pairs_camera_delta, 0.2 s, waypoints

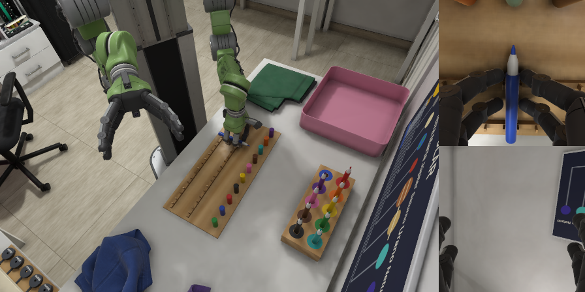R -152 -13 587, 34 85 -41, 93 -26 24, 126, tips 18 -74 147, 18 74 147, -18 74 147, -18 -74 147. L 65 -22 1072, 7 59 80, -52 71 -48, 16, tips 18 16 147, 18 -16 147, -18 -17 146, -18 16 147. Base. Camera 1634, -7 -60 -80

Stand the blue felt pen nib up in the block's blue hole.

R: position x=+0 y=+0 z=+0 ring ring_x=+0 ring_y=+0 ring_z=+0 | L: position x=+0 y=+0 z=+0 rotation rx=-0.1 ry=+0.0 rz=+0.0 grip=-9 thumb thumb_x=+0 thumb_y=-4 thumb_z=+0 index index_x=+0 index_y=+3 index_z=+0 middle middle_x=+0 middle_y=+6 middle_z=+0 ring ring_x=+0 ring_y=-7 ring_z=+0 | base forward=+0 left=+0 turn_left=+0.0
